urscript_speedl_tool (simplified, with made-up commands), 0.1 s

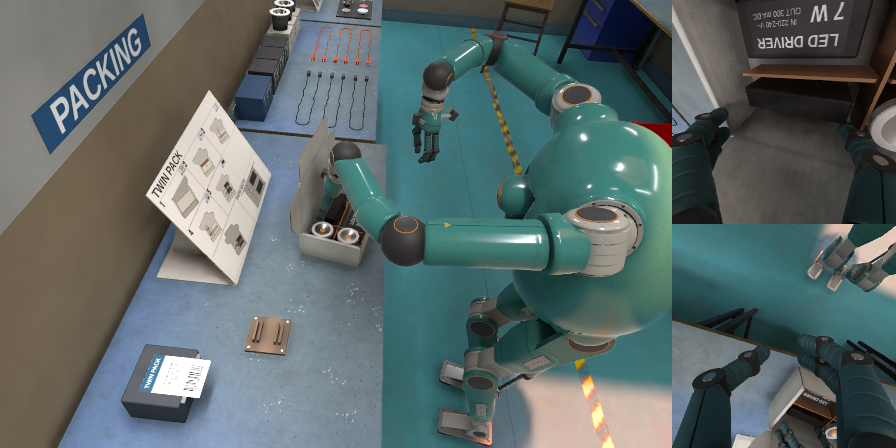R 284 747 1054, 1 100 -1, 29 -1 -96, 30, tips 0 -24 146, 12 23 147, -12 23 146. L 25 828 937, -12 91 40, -38 33 -87, 122, tips 0 70 145, 12 -69 147, -12 -69 147. Base. Camera 901, 4 70 71, 100 -5 0

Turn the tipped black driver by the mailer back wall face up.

right: speedl(in_tool([0.000, 0.000, 0.000, 0.00, 0.00, 0.00]), a=5)
right: rq_move(195)
right: set_thumb([0.000, 0.000, 0.000])
right: set_index([0.000, 0.000, 0.000])
right: set_middle([0.000, 0.000, 0.000])
left: speedl(in_tool([0.018, 0.024, -0.004, -0.19, 0.22, 0.02]), a=5)
left: rq_move(9)
left: set_thumb([0.000, 0.000, 0.000])
left: set_index([0.000, 0.000, 0.000])
left: set_middle([0.000, 0.000, 0.000])
set_base([0.000, 0.000, 0.00])
